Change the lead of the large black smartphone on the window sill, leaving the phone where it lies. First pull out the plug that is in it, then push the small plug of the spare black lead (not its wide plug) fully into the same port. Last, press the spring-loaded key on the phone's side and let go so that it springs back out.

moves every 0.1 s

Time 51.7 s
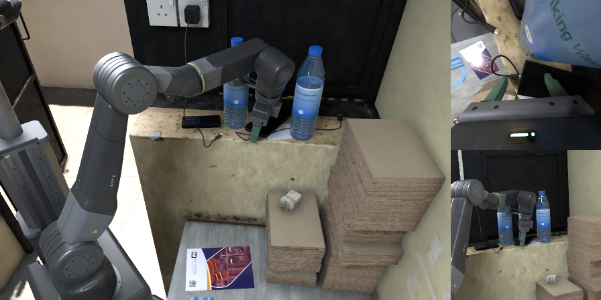C540 R523658460487597519532486594079e448588406

R499513499497500502500
R499516499497500502500
R499519499496500503500
R499520499
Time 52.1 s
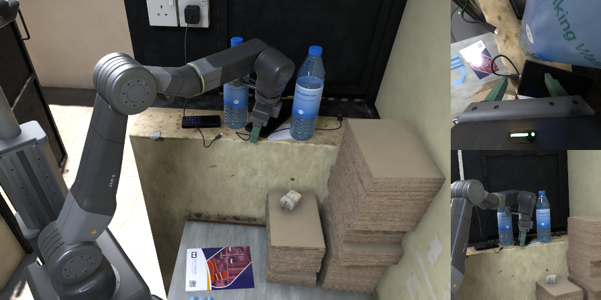C540 R523659460487597520531485594079e449588406

hold
hold
R499519500494500503495
R500519501495501503500
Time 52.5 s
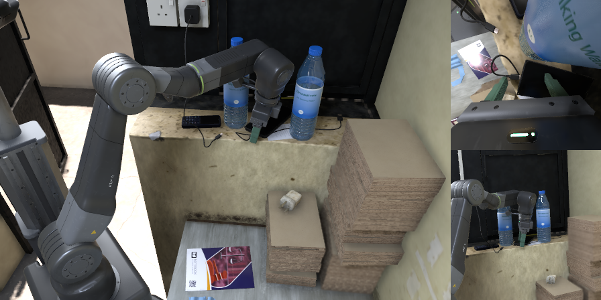C540 R523659460488597521531484594079e449588406

hold
R499519500494501504495
hold
R499519500494500504495
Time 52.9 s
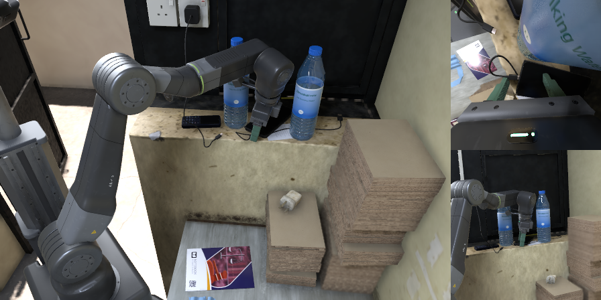C540 R523659461488597522532483593072e449588406

R500519501
R500519501494500503500
hold
hold
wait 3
